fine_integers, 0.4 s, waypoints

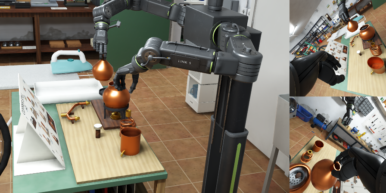R 509 -146 356, 1 0 -100, 26 96 1, 16, tips 13 26 104, 21 56 105, 4 54 105, -8 35 47, -18 35 43. L 513 265 360, 5 -8 -100, -57 82 -9, 22, tips 13 -22 104, 18 -57 105, 3 -57 105, -11 -57 102, -23 -59 92. Base. Camera 870 1462 856, -31 -87 -39, -95 31 6
50889,-14572,35555,4159,31029,72,1620,1283,2603,10387,2062,5560,10522,410,5406,10460,-843,3472,4735,-1818,3484,4274,51309,26511,35968,-9256,29703,-1397,2179,1264,-2243,10422,1771,-5669,10538,304,-5694,10507,-1058,-5694,10200,-2333,-5867,9219,0,0,0

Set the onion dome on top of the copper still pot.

43611,-17028,34430,4123,31152,80,129,1592,5095,9343,1799,4157,10075,426,4185,9931,-900,3521,4689,-1799,3526,4223,51284,26432,35999,-9257,29697,-1384,2191,1254,-2233,10423,1769,-5673,10537,306,-5699,10504,-1056,-5699,10197,-2329,-5882,9219,2,-8,0
